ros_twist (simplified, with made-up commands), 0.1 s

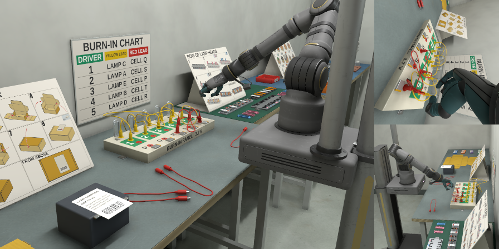R 468 -148 147, 52 -30 -80, 54 84 3, 12, tips 14 22 90, 14 57 91, 5 37 63. Base. Camera -213 1069 499, 51 -80 -32, -84 -54 2

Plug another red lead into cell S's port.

twist: {linear: {x: -0.036, y: -0.024, z: -0.002}, angular: {x: 0.14, y: 0.35, z: 0.63}}
gripper: {position: 0.012}
thumb: {thumb_x: 0.000, thumb_y: 0.000, thumb_z: 0.000}
index: {index_x: 0.000, index_y: 0.000, index_z: 0.000}
middle: {middle_x: 0.000, middle_y: 0.000, middle_z: 0.000}
cmd_vel: {linear: {x: 0.000, y: 0.000}, angular: {z: 0.00}}
